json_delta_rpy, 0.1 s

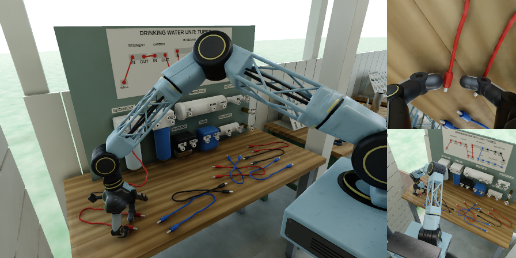R 618 441 12, -8 -9 -99, 72 -70 0, 26, tips 0 -25 158, 30 124 157, 0 24 160, -30 125 157. Base. Camera 8 627 636, 71 -58 -39, -64 -76 -3

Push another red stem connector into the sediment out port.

{"arm": {"position": {"x": 0.2, "y": 0.4, "z": -2.3}}}
